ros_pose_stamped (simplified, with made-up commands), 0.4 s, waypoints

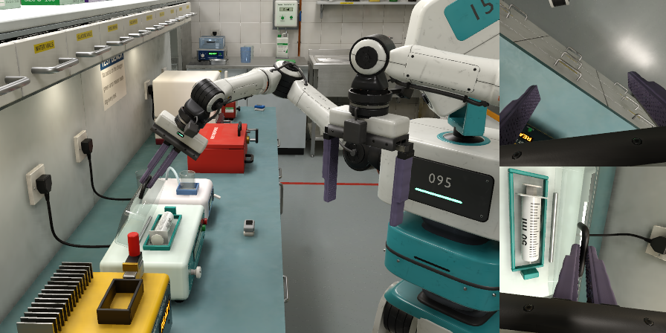R 458 -585 248, 42 -41 -81, 57 -58 58, 10. L 372 -28 334, 0 0 -100, 0 100 0, 128. Camera 1081 450 698, -64 -69 -33, -73 68 0
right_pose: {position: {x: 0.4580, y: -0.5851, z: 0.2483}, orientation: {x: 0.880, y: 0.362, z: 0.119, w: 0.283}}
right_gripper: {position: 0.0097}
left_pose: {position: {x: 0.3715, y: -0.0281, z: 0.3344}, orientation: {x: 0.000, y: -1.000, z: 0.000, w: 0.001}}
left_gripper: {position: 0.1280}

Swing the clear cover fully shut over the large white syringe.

right_pose: {position: {x: 0.4131, y: -0.5389, z: 0.2178}, orientation: {x: 0.881, y: 0.363, z: 0.116, w: 0.279}}
right_gripper: {position: 0.0001}
left_pose: {position: {x: 0.3716, y: -0.0280, z: 0.3344}, orientation: {x: 0.000, y: -1.000, z: 0.000, w: 0.000}}
